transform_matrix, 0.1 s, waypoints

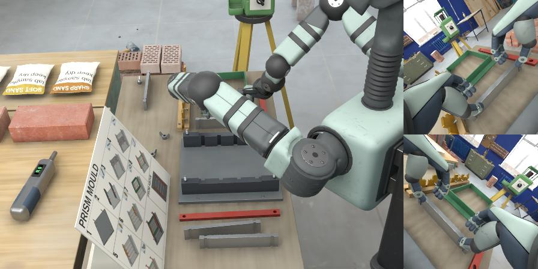R 530 -66 68, 15 23 -96, 84 -55 0, 25, tips 13 21 104, 18 58 105, 4 58 105, -10 59 102. L 606 20 67, -23 -18 -96, -63 78 0, 25, tips 13 -20 104, 17 -58 105, 3 -58 105, -10 -59 102. Base. Camera -418 914 1065, 60 -50 -63, -67 -74 -5
right matrix: 0.525 0.837 0.154 0.530 0.804 -0.547 0.231 -0.066 0.278 0.003 -0.961 0.068; gripper: 0.025; thumb: 0.013 0.021 0.104; index: 0.018 0.058 0.105; middle: 0.004 0.058 0.105; ring: -0.010 0.059 0.102
left matrix: -0.742 -0.629 -0.231 0.606 -0.601 0.778 -0.184 0.020 0.295 0.002 -0.955 0.067; gripper: 0.025; thumb: 0.013 -0.020 0.104; index: 0.017 -0.058 0.105; middle: 0.003 -0.058 0.105; ring: -0.010 -0.059 0.102
base: 0.000 0.000 0.000

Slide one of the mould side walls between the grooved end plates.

right matrix: 0.529 0.836 0.143 0.532 0.806 -0.548 0.223 -0.067 0.265 -0.003 -0.964 0.029; thumb: 0.013 0.020 0.104; middle: 0.004 0.059 0.105
left matrix: -0.742 -0.629 -0.231 0.609 -0.601 0.778 -0.184 0.019 0.295 0.003 -0.955 0.029; index: 0.018 -0.058 0.106; ring: -0.011 -0.058 0.102
